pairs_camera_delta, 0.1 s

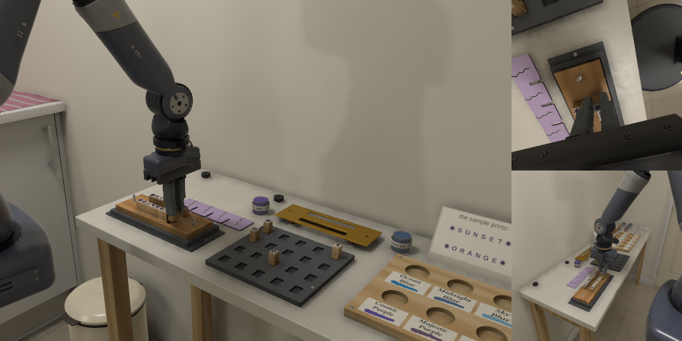R -164 76 1005, -1 93 36, -61 28 -74, 13. Camera 493, 1 -93 -36

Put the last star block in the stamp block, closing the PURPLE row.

position x=-2 y=+2 z=+2 grip=-6
